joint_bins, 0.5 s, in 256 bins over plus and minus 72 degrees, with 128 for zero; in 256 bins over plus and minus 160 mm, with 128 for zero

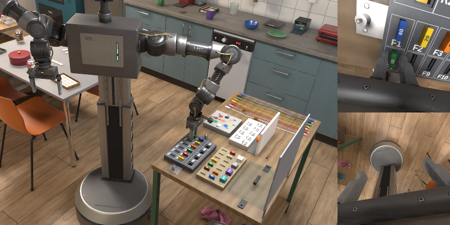R joints 138 26 -125 137 -52 22 -166, 379 -199 355, 0 0 -100, 0 -100 0, 110. L joints 62 91 -126 124 -30 -30 -14, 161 501 17, 0 0 -100, 87 -49 0, 22. Torso joints 896. Base. Camera 1693 431 1169, -83 -4 -55, -9 99 6

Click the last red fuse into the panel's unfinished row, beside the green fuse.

128 128 128 128 128 128 128 255 134 138 142 126 108 140 127 50 129 128 128 128
